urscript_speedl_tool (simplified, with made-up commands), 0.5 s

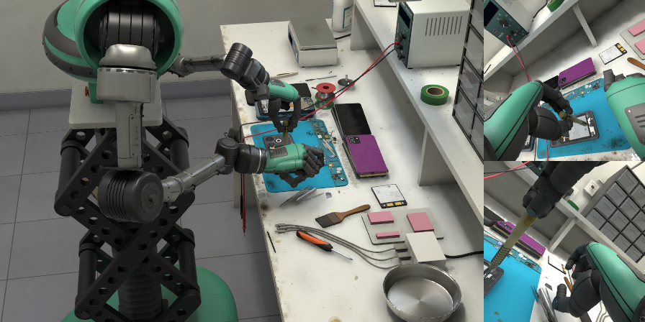R 151 1073 1443, 61 79 8, 78 -62 11, 16, tips 17 25 106, 17 68 107, 6 44 74, -10 41 66, -21 39 60. L 89 995 1535, 4 100 4, -92 5 -38, 5, tips 15 -38 124, 24 -57 125, 6 -58 125, -10 -43 56, -22 -42 51. Base. Camera 1888, -1 58 81, 100 1 0

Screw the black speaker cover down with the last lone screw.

right: speedl(in_tool([0.000, 0.000, 0.000, 0.00, 0.00, 0.00]), a=5)
right: rq_move(213)
right: set_thumb([0.000, 0.000, 0.000])
right: set_index([0.000, 0.000, 0.000])
right: set_middle([0.000, 0.000, 0.000])
right: set_ring([0.000, 0.000, 0.000])
right: set_little([0.000, 0.000, 0.000])
left: speedl(in_tool([-0.002, 0.000, 0.003, 0.00, 0.01, 0.62]), a=5)
left: rq_move(255)
left: set_thumb([0.000, 0.000, 0.000])
left: set_index([0.000, 0.000, 0.000])
left: set_middle([0.000, 0.000, 0.000])
left: set_ring([0.000, 0.000, 0.000])
left: set_little([0.000, 0.000, 0.000])
set_base([0.000, 0.000, 0.000])
